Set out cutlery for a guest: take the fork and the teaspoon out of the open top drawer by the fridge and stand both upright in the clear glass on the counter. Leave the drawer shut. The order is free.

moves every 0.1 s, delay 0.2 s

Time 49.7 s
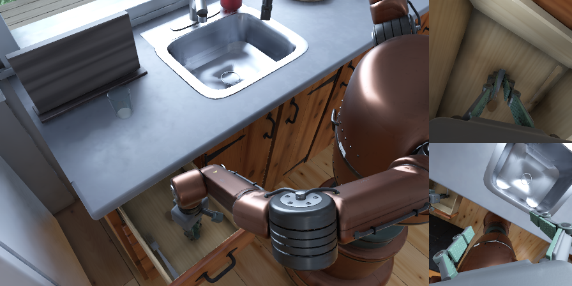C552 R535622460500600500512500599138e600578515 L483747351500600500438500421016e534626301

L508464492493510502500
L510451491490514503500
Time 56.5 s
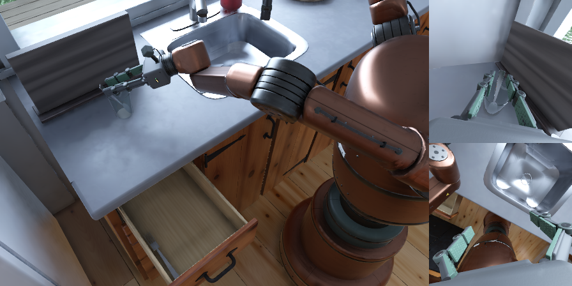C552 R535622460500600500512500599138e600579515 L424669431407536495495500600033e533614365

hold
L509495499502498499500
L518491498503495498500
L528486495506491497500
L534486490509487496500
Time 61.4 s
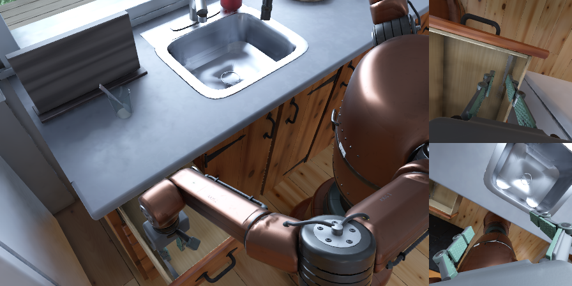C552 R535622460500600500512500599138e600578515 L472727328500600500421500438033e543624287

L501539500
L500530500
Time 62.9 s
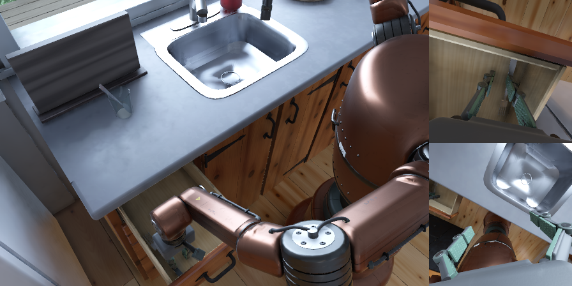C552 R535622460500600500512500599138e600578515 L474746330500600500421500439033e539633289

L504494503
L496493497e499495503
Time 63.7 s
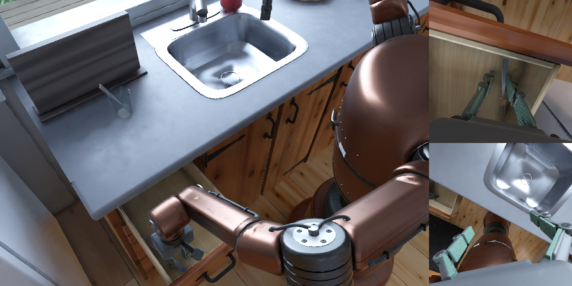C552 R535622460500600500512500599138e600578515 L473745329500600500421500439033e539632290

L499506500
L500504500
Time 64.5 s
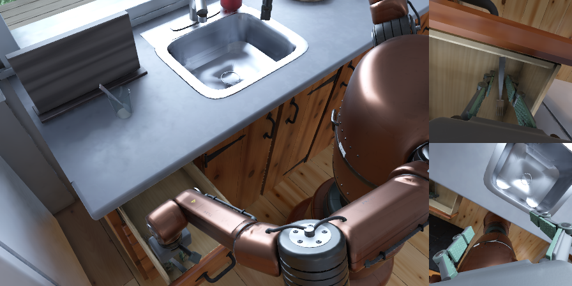C552 R535622460500600500512500599138e600578515 L472747328500600500421500439032e538634290

hold
hold
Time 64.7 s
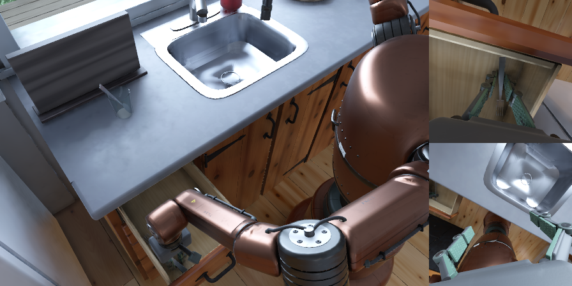C552 R535622460500600500512500599138e600578515 L472747328500600500421500439019e538634290

hold
hold
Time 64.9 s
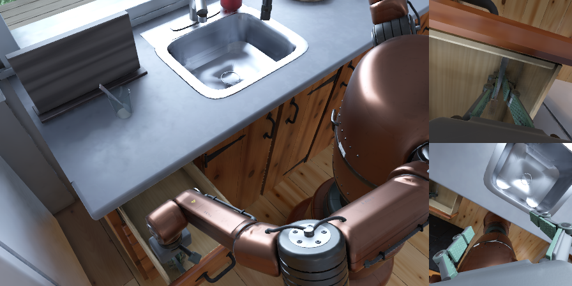C552 R535622460500600500512500599138e600578515 L472747328500600500421500439014e538634290

L500500500
hold
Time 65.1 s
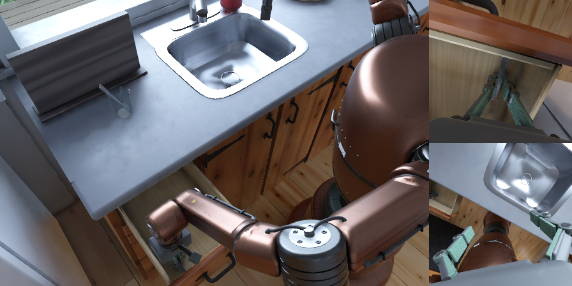C552 R535622460500600500512500599138e600578515 L472747328500600500421500439013e538634290

hold
L499490504498502501500
L499478509497504501500
L499461512494509503500
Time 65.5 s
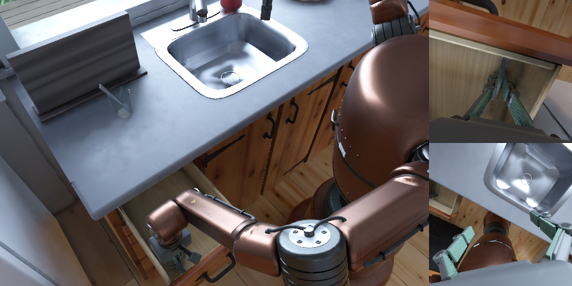C552 R535622460500600500512500599138e600578515 L472747328500600500421500439013e538634290

Re500500501 L501449512491513503500e505468506
L503439509488518504500e508463505
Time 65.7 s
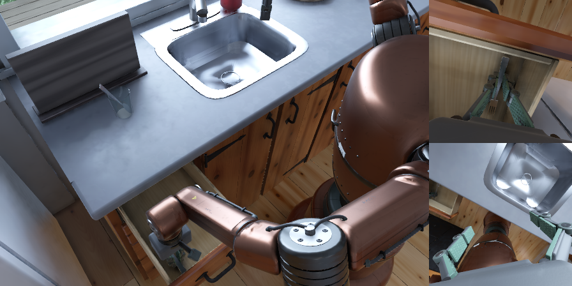C552 R535622460500600500512500599138e600578515 L471744329499600498420498441013e538633290

L506434506487520504500e510460505
L507431502486521504500e514461501
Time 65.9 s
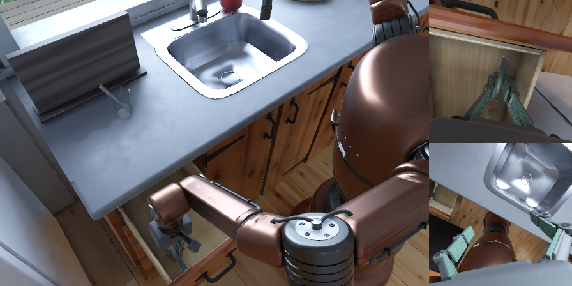C552 R535622460500600500512500599138e600578515 L471736331497600493415494447013e539629291

L507430501486522503500e515463501
L506431502487522502500e515466501
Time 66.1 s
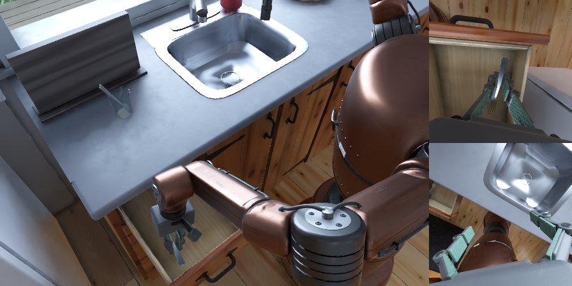C552 R535622460500600500512500599138e599578515 L472725332493599487410488458013e541622292

L504433504487523502500e514469503
L502435508487523503500e512472505
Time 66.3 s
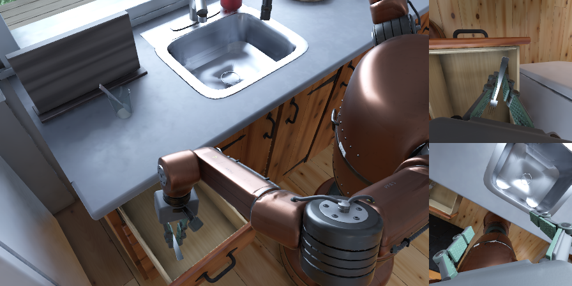C552 R535622460500600500512500599138e599578515 L473714332489597480406483470013e543616291

L499437512487523503500e510473509
L495440518487522504500e507474513
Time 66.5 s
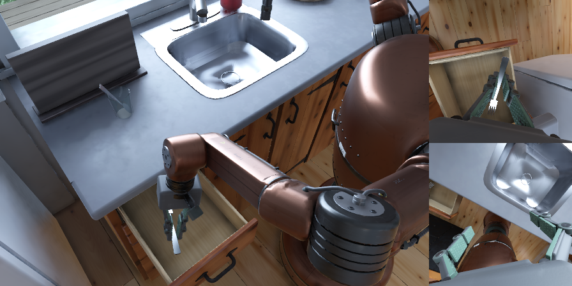C552 R535622460500600500512500599138e599578515 L474703333485596475403480484013e546611291

L492443522488522504500
L488447527488522505500
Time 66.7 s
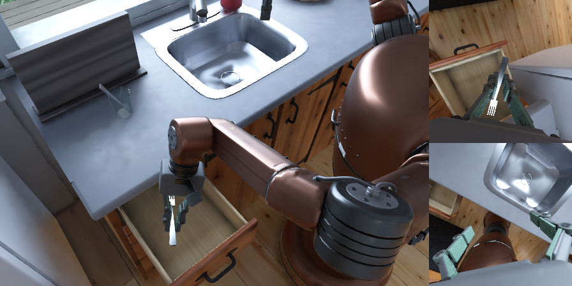C552 R535622460500600500512500599138e599578515 L474693335479593471403477498013e548606292

L486451531488522506500
L483454535488522507500
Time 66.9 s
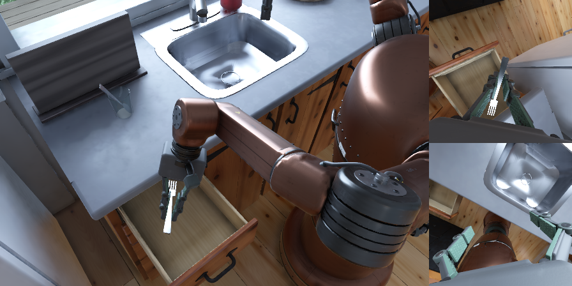C552 R535622460500600500512500599138e599578515 L472684339473591468404476511013e548602295

L481456538487522508500e497483527
L479459541487522509500e496484529
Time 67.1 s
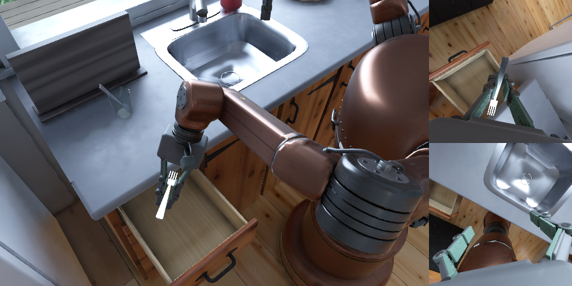C552 R535622460500600500512500599138e599578515 L470676343466588465407474525013e548599298

L477461544487521510500e496485531
L476464546488521510500e494488532
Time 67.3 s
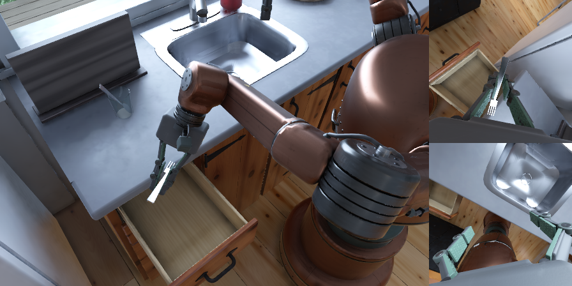C552 R535622460500600500512500599138e599578515 L467669350458583464412472538013e548597302

L474465548488521510500e494490533
L473467551487521510500
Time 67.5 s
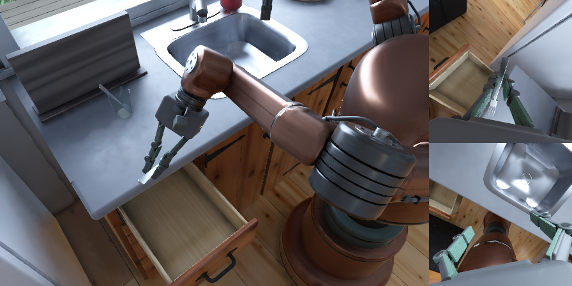C552 R535622460500600500512500599138e599578515 L463663357450578463418471550013e547594307

L471468553487521510500
L470471557487521510500
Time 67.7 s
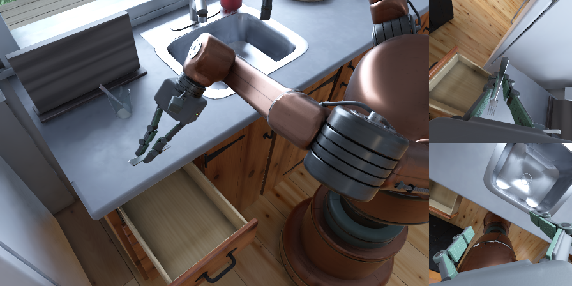C552 R535622460500600500512500599138e599578515 L459657364442573465426471561013e546593312

L468473559487520510500
L467474561486520511500e491501544
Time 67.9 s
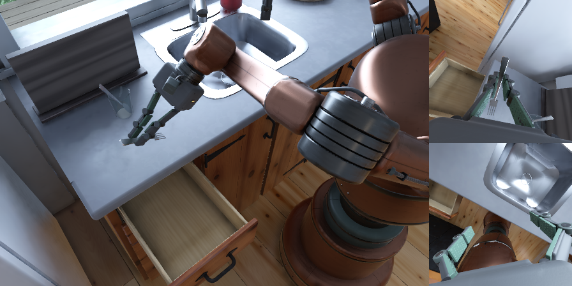C552 R535622460500600500512500599138e599578515 L454652373434567466435472571013e545592318

L466476563486520511500e492503545
L465478564487520510500e492506546
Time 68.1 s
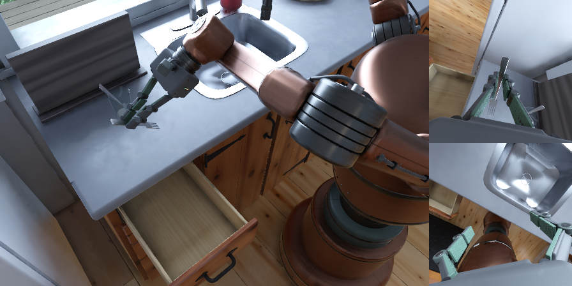C552 R535622460500600500512500599138e599578515 L449648382427561469445475580013e543592325

L465481564487520510500e491511545
L464484565487519509500e491515545
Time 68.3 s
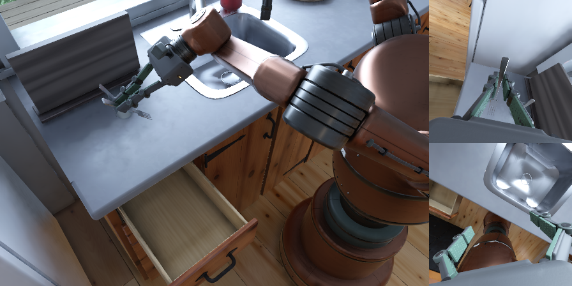C552 R535622460500600500512500599138e599578515 L444644393421555473455479587013e542592333

L464486565487519509500e491518546
L465489563488518508500e492521543
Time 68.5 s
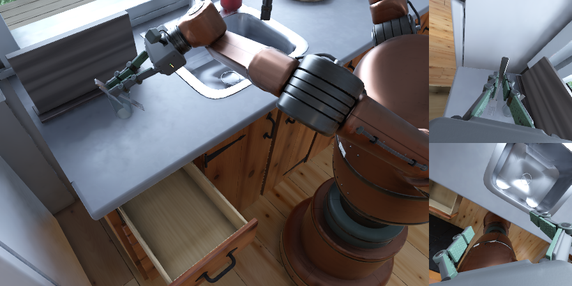C552 R535622460500600500512500599138e599578515 L438641403416549478466483592013e540593340

L468493558489517507500e493522541
L473498548491515506500
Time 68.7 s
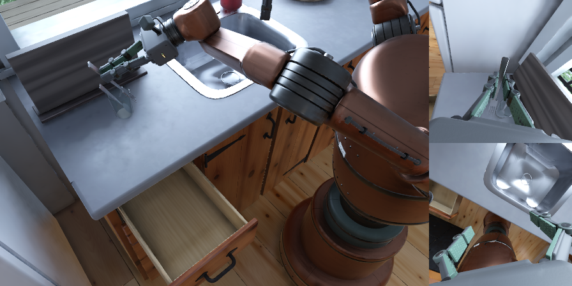C552 R535622460500600500512500599138e599578515 L432639413412544483476489596013e539596348

L478500538492513505500
L487501523
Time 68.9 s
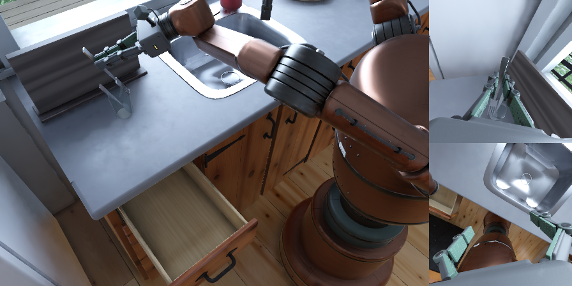C552 R535622460500600500512500599138e599578515 L427638423409540488485495599013e538600355

L493500511
L498500503
